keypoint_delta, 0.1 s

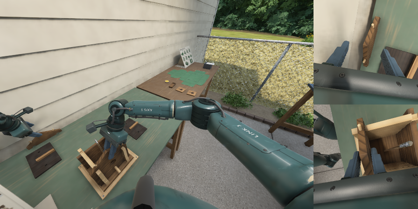R -201 431 218, -29 86 -41, -81 0 59, 24. L -695 481 378, -19 87 45, 74 43 -52, 72. Base. Head -5 38. Camera 591, 0 62 79, 100 0 0

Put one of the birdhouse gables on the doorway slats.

R500500500507499494492499506 B500500500
